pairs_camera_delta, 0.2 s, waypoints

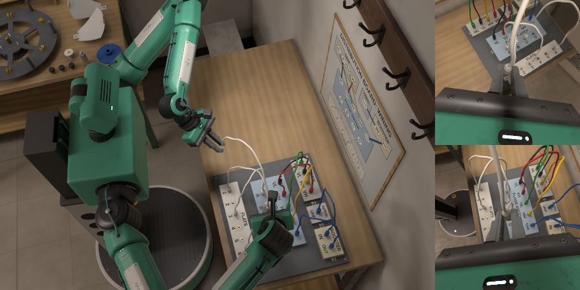R 153 193 1335, 4 -19 98, 98 -19 -8, 13. L 4 4 1456, 65 57 50, -45 82 -35, 13. Base. Camera 1542, -9 -49 -87

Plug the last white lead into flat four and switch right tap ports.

R: position x=-3 y=+5 z=-3 rotation rx=+0.3 ry=+0.2 rz=-0.1 grip=-13 | L: position x=-3 y=+5 z=-3 rotation rx=+0.3 ry=+0.1 rz=-0.2 grip=-13 | base forward=-33 left=-28 turn_left=-1.6
